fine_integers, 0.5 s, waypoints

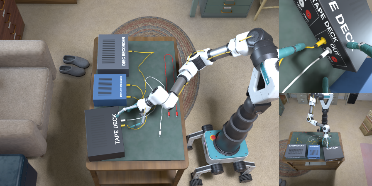R 730 -47 76, 63 4 -78, 44 -84 31, 111, tips 0 -61 200, 55 31 199, -53 30 199. Base. Camera 778 775 1785, -7 -50 -86, -99 11 2
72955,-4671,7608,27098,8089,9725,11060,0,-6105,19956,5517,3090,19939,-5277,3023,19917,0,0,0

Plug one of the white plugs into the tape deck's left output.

73302,-4543,6718,26846,7839,10200,9870,0,-5369,19956,5097,2900,19988,-4564,2585,19929,-10,6,2
